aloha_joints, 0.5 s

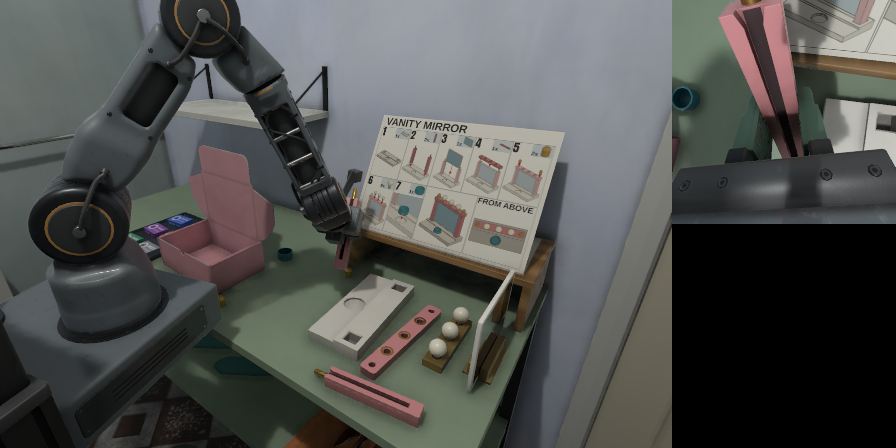R joints 43 31 124 108 35 33, 466 -239 139, 74 6 -67, 7 -100 -1, 26. Torso joints 525. Base. Camera -261 -525 523, 83 36 -42, 39 -92 -1
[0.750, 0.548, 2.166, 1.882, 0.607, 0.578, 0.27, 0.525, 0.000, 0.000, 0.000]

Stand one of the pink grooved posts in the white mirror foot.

[0.995, 0.839, 2.023, 2.271, 1.227, 0.218, 0.00, 0.525, 0.000, 0.000, 0.000]
